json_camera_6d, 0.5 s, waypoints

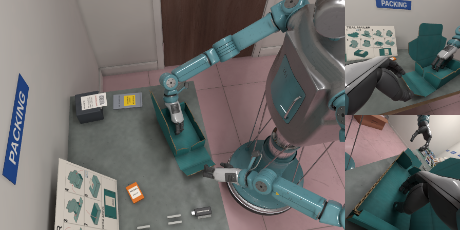R 18 50 1396, -5 57 82, 28 80 -54, 34, tips 15 24 124, 22 72 125, 4 75 125. L 165 201 1201, -23 -12 97, 97 -15 21, 52, tips 15 -13 125, 21 -80 125, 4 -80 125. Base. Camera 1211, -2 -55 -84
{"right": {"position": [0.018, 0.050, 1.396], "rotation": [0.959, -0.202, 0.199, 0.279, 0.795, -0.538], "gripper": 0.034, "thumb": [0.015, 0.024, 0.124], "index": [0.022, 0.072, 0.125], "middle": [0.004, 0.075, 0.125]}, "left": {"position": [0.165, 0.201, 1.201], "rotation": [-0.120, -0.981, -0.152, 0.966, -0.151, 0.211], "gripper": 0.052, "thumb": [0.015, -0.013, 0.125], "index": [0.021, -0.080, 0.125], "middle": [0.004, -0.080, 0.125]}, "base": [0.000, 0.000, 0.000]}

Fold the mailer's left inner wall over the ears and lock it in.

{"right": {"position": [0.018, 0.054, 1.411], "rotation": [0.962, -0.207, 0.180, 0.271, 0.809, -0.522], "gripper": 0.040, "thumb": [0.016, 0.021, 0.124], "index": [0.022, 0.075, 0.126], "middle": [0.004, 0.075, 0.125]}, "left": {"position": [0.166, 0.228, 1.245], "rotation": [-0.249, -0.894, -0.373, 0.889, -0.364, 0.278], "gripper": 0.052, "thumb": [0.015, -0.013, 0.125], "index": [0.021, -0.080, 0.125], "middle": [0.004, -0.082, 0.125]}, "base": [0.000, 0.001, 0.001]}
